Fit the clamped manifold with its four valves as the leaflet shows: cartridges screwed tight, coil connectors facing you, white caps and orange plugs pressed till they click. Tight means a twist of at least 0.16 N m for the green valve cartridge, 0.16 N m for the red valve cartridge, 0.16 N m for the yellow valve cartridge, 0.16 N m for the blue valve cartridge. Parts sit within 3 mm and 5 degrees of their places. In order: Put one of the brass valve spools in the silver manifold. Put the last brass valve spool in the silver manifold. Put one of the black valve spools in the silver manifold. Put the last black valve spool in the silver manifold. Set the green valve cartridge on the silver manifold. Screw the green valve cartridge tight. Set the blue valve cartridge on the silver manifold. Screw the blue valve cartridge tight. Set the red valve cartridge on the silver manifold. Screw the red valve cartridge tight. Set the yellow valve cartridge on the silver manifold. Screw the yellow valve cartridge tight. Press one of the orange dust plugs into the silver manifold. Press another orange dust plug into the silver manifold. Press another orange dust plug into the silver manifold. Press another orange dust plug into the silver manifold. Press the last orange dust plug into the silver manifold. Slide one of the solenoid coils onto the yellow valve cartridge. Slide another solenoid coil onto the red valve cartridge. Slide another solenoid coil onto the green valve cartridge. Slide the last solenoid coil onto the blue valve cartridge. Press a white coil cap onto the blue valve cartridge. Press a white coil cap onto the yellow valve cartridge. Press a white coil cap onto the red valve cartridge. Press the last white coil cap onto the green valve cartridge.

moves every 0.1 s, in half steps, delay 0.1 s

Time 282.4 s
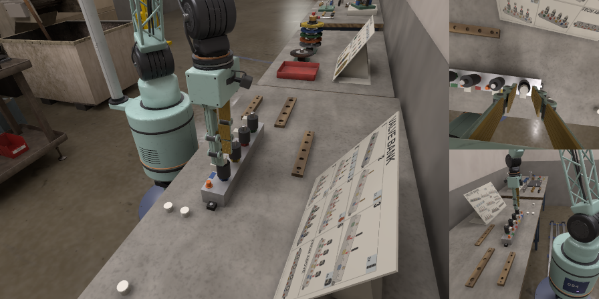C536 R490605397500600500459500409044e453434469

R431486405
R423496398
R421502396
R422502394
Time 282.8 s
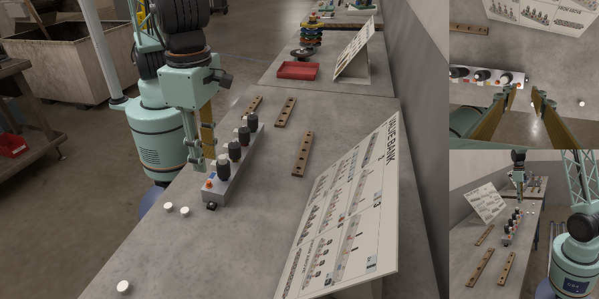C536 R478600381501600501459501409044e446436463

R421504396
R421508396
R421516396
R421522396
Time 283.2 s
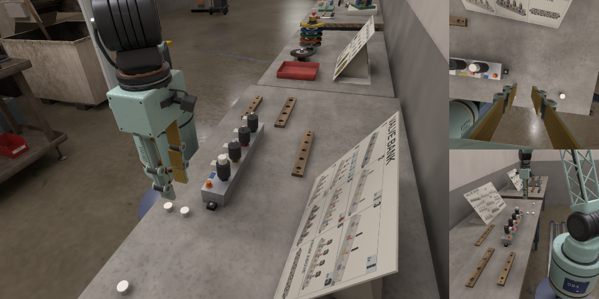C536 R461600360501600501459502409044e440442449

R423530397
R425540399
R430558407
R436574417
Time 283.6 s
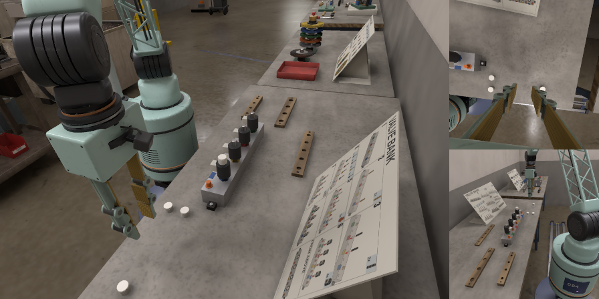C536 R445606339501600502459502409044e433452433

R453584437
R468586461
R485572481
R492556491
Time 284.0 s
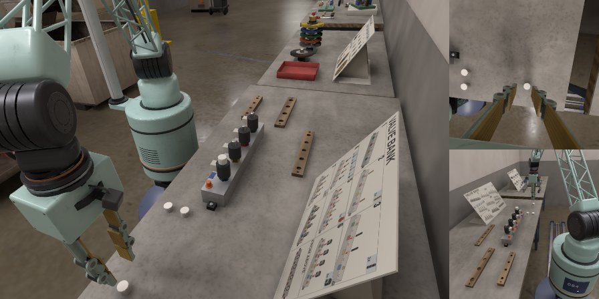C536 R435622326501600502459502409044e429464417

R498530499
hold
R500500500
hold
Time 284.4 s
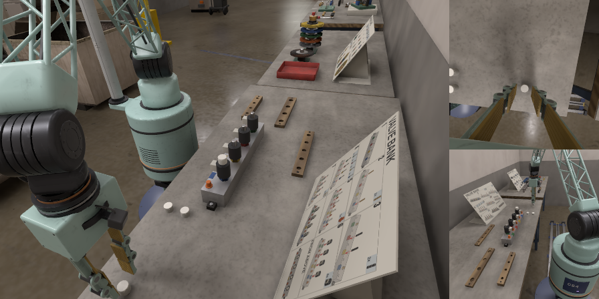C536 R434629325500600500459501409044e429468414

hold
R500516500
R501532498
R501540498
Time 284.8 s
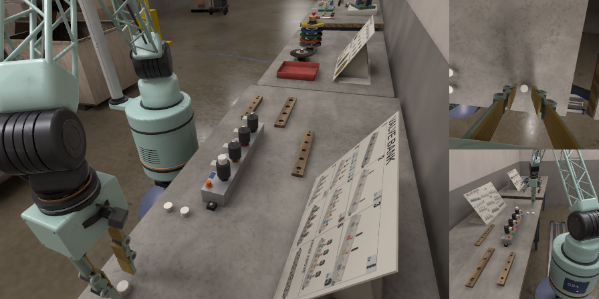C536 R434630325500600500459500409044e429468414

R500530500
R500518500
hold
hold
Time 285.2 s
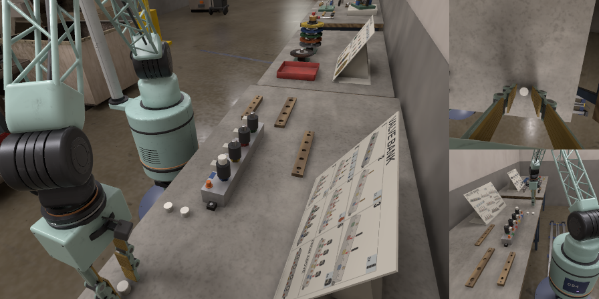C536 R434637325500600500459500409044e429471411

hold
R500500500500500500460
R500500500500500500460
R500500500500500500460
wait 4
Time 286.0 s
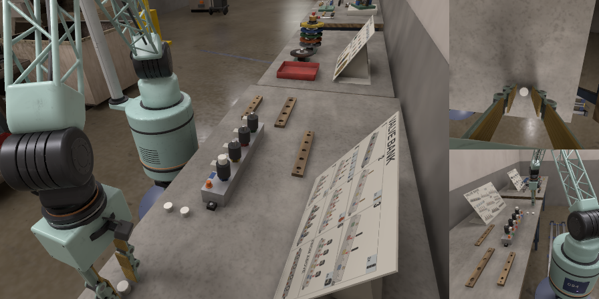C536 R434637325500600500459500409040e429471411

R500500500500500500466
hold
hold
R500498500
R500480500
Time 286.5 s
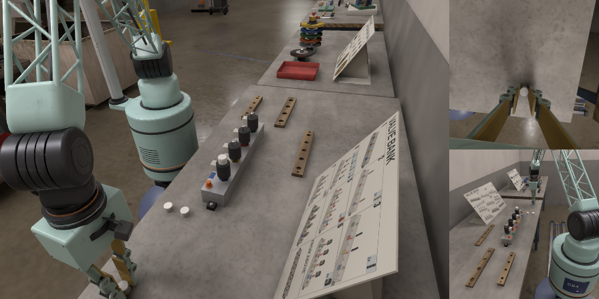C536 R434637325500600500459500409024e429471411

R501456503
R507426513
R516408524
R530400545
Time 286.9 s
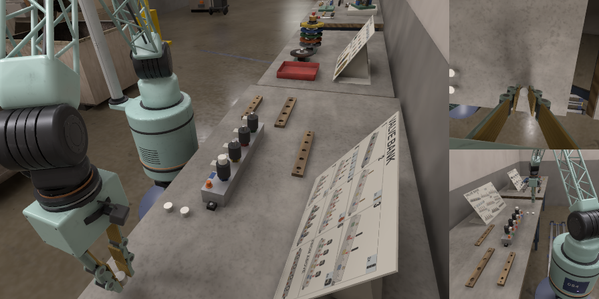C536 R436623327500600499459499409024e429463419

R544408560
R555426578
R561440588
R565454595
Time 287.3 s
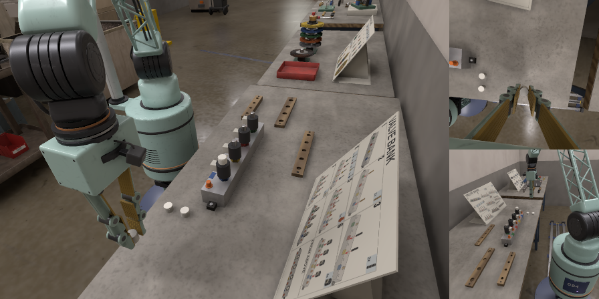C536 R445608340500600498459498409024e433452432

R566464598
R568474599
R571480602
R572486604
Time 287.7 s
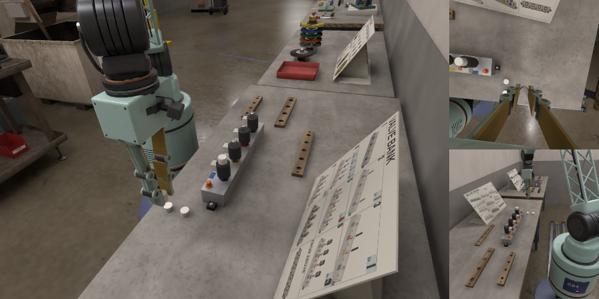C536 R459601360499600498459497409024e439442449

R572492604
R570498604
R570500604
R570500604
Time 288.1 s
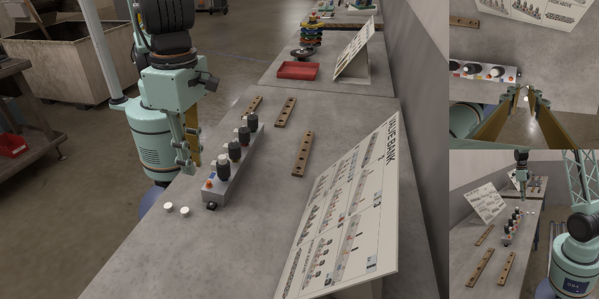C536 R474599381499600498459497409024e444435463

R572500606
R572502604
R568504603
R563506593
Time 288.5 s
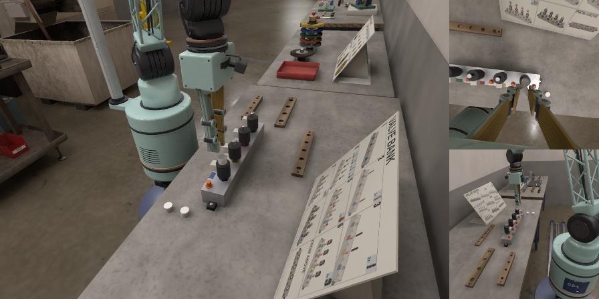C536 R489599402498600497459497409024e449431476

R555510580
R539518556
R523524532
R510520514
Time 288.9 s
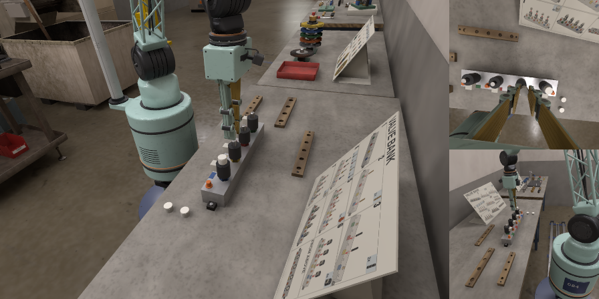C536 R499602417499600498459498409024e454430483

hold
hold
hold
R500506500
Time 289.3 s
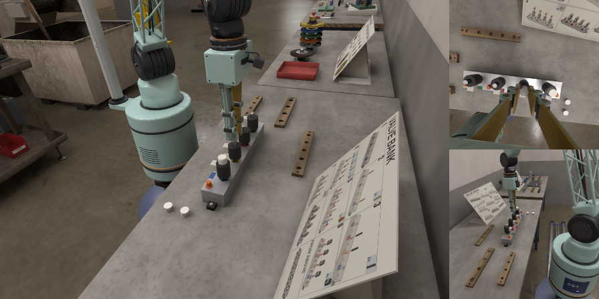C536 R499603418500600500459500409024e455430482

R500510500
R500516500
R500518500
R500522500
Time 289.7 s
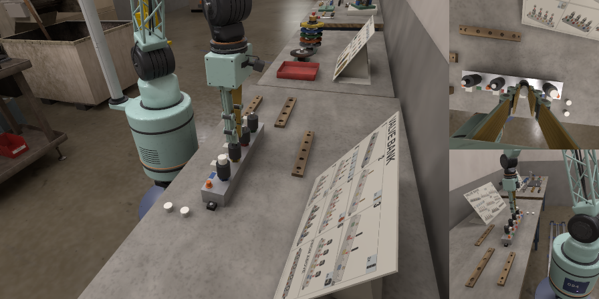C536 R499606418500600500459500409024e456431480

R500524500
R500522500
R500516500
R501512498
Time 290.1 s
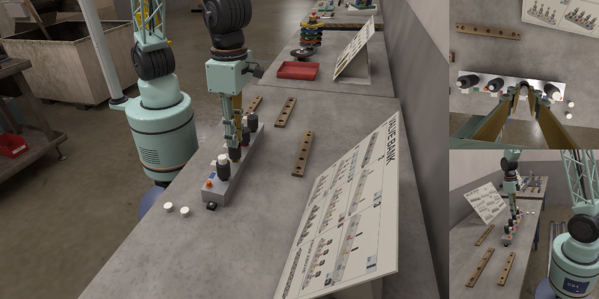C536 R499610418500600500459500409024e458432478

hold
R501504498
R501498498
hold
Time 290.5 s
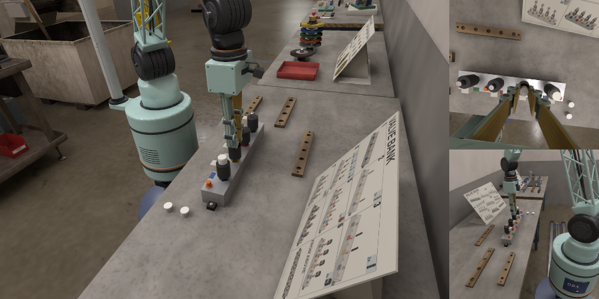C536 R499610418500600500459500409024e458432478

hold
R501496498500500500520
hold
hold
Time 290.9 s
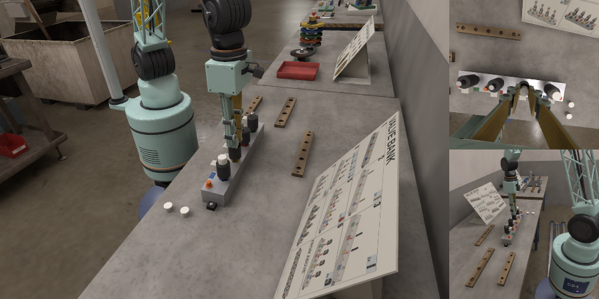C536 R499609418500600500459500409029e457432478

hold
R500498500
R499480502
R497460497
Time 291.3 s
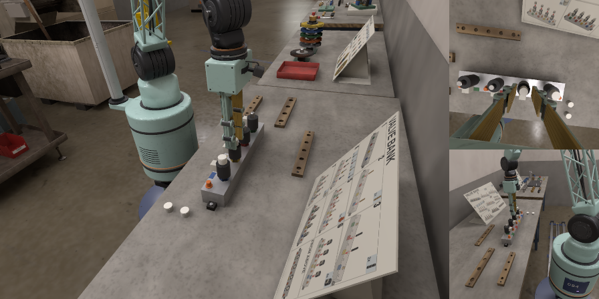C536 R499608418500600500459500409044e457431479

R475454471500502500500
R449468440500504500500
R431486418502506501500
R423500411501508503500
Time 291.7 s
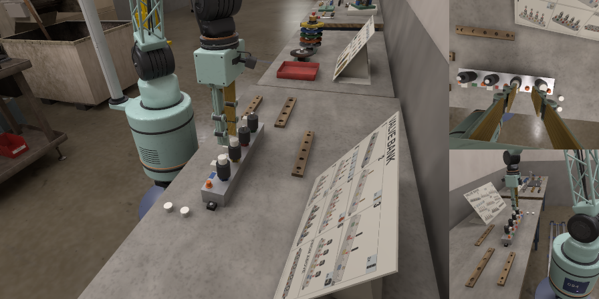C536 R491600408501600500457501410044e450430479

R422512407499508502500
R422520409497506503500
R422532413497506503500
R427548417497506503500
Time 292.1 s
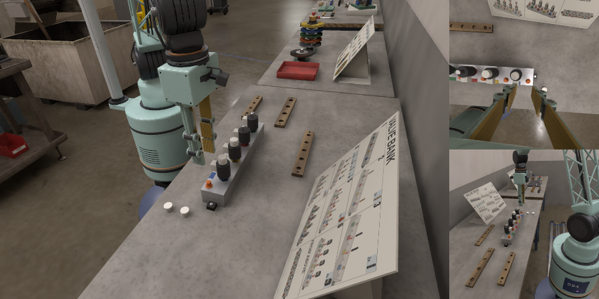C536 R475604390502600502453502412044e445435465

R437568428497508503500
R448582440
R464588460494506505500
R478580476
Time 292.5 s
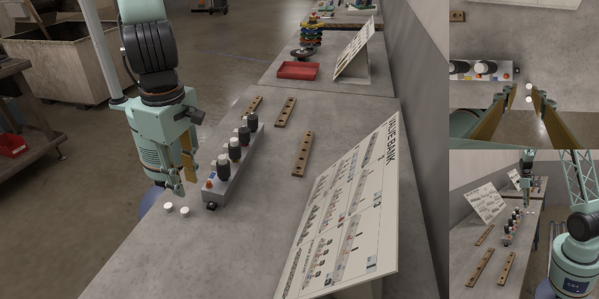C536 R464617378501600502449503414044e443441451

R491562489495504503500
R495544496
R498522499
R500508500
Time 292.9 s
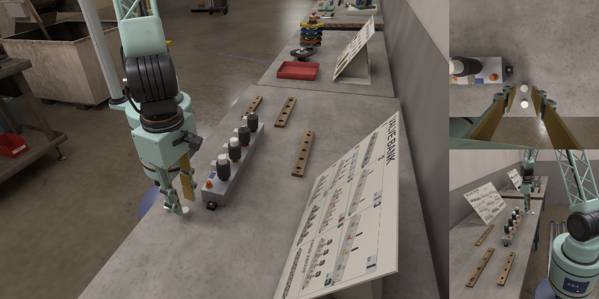C536 R462629376500600501447501415044e445448441

hold
hold
R500518500
R500534500
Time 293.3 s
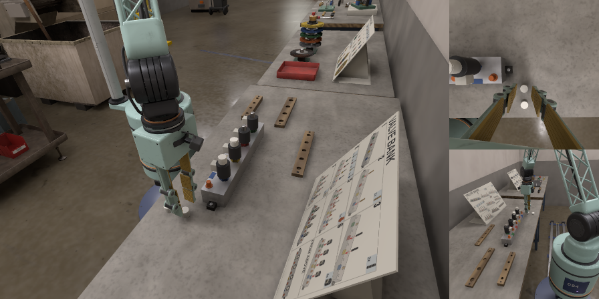C536 R462630376500600500447500415044e445448441

R500540500
R499528502
R500514500
hold
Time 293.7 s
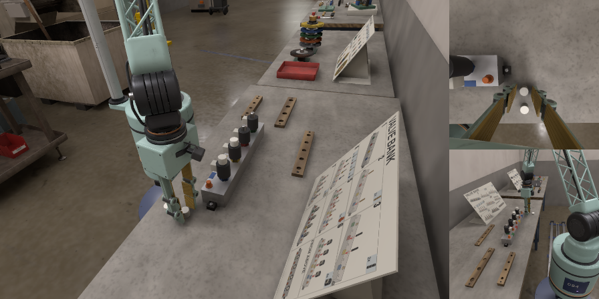C536 R462637376500600500447500415044e446451436

hold
hold
R500500500500500500460
R500500500500500500460
R500500500500500500460
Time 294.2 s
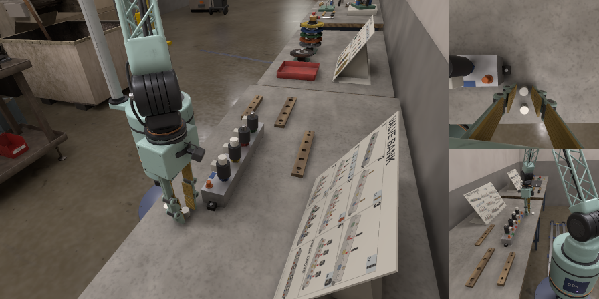C536 R462637376500600500447500415040e446451436

R500500500500500500466
hold
hold
R500496500
R501476503
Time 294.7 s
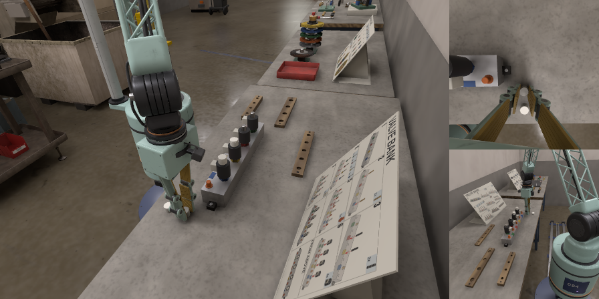C536 R462637376500600500447500415023e446452436

R503448505
R510418516
R519402527
R533400548
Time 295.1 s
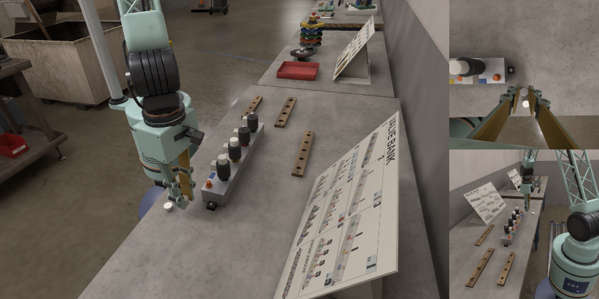C536 R464624378500600499447500415023e445446444

R549408565
R560426582
R566440592
R570458599
